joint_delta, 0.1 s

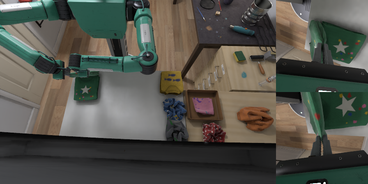R joints 120 48 -125 119 -61 78 -38, 441 -227 186, -30 4 -95, 95 12 -29, 6. L joints 93 10 -91 102 108 -82 7, 424 -93 187, -28 -11 -95, 95 10 -29, 6. Torso joints 595. Base. Camera 866 278 970, -37 -3 -93, -5 100 -1

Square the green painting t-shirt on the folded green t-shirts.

R475476498455511507476498 L490502489464514501459498 B500500500
